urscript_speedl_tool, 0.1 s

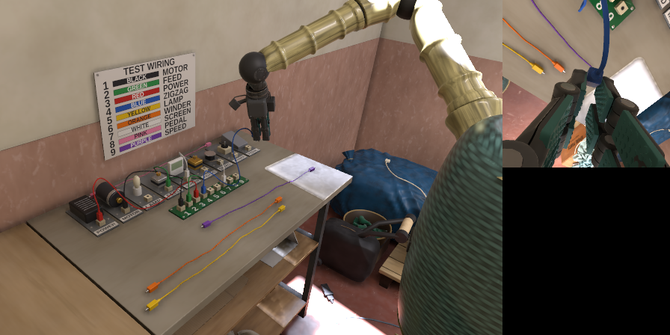R 71 521 1135, 18 96 24, 13 -26 96, 12. Base. Camera 773, 4 50 87, 100 -7 0

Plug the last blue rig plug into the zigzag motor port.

speedl(in_tool([0.152, 0.022, -0.073, 0.07, 0.47, 0.46]), a=5)
rq_move(255)
set_base([0.000, 0.000, 0.00])
